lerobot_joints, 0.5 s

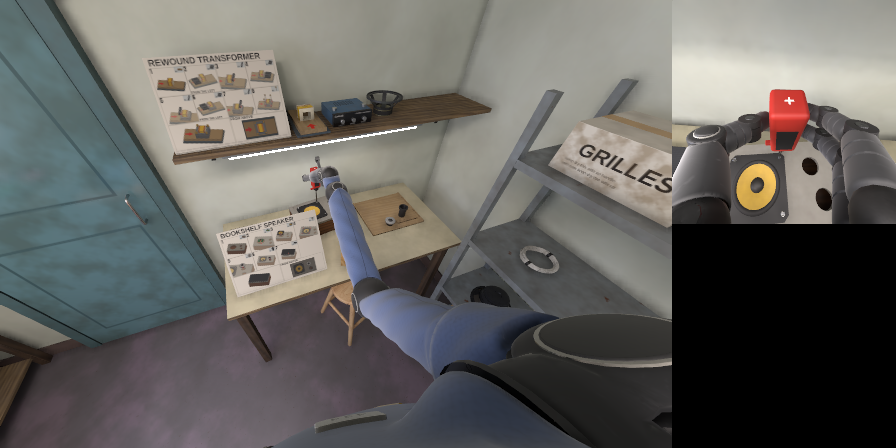R joints 35 1 5 72 -6 -48 88, 1154 -285 1070, 85 1 -53, 2 -100 1, 35, tips 0 -27 174, 15 30 178, -15 31 179. Torso joints 934. Base. Head -20 44. Camera 132 -32 1753, 67 -24 -70, -34 -94 0
{"j1.pos": 34.8, "j2.pos": 1.1, "j3.pos": 5.3, "j4.pos": 71.8, "j5.pos": -5.6, "j6.pos": -48.2, "j7.pos": 88.3, "grip.pos": 23, "thumb_x.pos": 0.0, "thumb_y.pos": -26.7, "thumb_z.pos": 174.4, "index_x.pos": 15.2, "index_y.pos": 30.3, "index_z.pos": 178.4, "middle_x.pos": -15.2, "middle_y.pos": 31.0, "middle_z.pos": 178.5, "t1.pos": 934.4, "forward.pos": 0.0, "left.pos": 0.0, "turn_left.pos": 0.0, "pan.pos": -19.8, "tilt.pos": 44.4}

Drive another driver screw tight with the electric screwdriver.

{"j1.pos": 34.7, "j2.pos": 1.1, "j3.pos": 4.7, "j4.pos": 71.2, "j5.pos": -4.1, "j6.pos": -48.2, "j7.pos": 88.2, "grip.pos": 13, "thumb_x.pos": 0.0, "thumb_y.pos": 5.0, "thumb_z.pos": 160.8, "index_x.pos": 15.2, "index_y.pos": 1.2, "index_z.pos": 167.3, "middle_x.pos": -15.2, "middle_y.pos": 1.6, "middle_z.pos": 167.9, "t1.pos": 933.9, "forward.pos": 0.0, "left.pos": 0.0, "turn_left.pos": 0.0, "pan.pos": -19.8, "tilt.pos": 44.4}
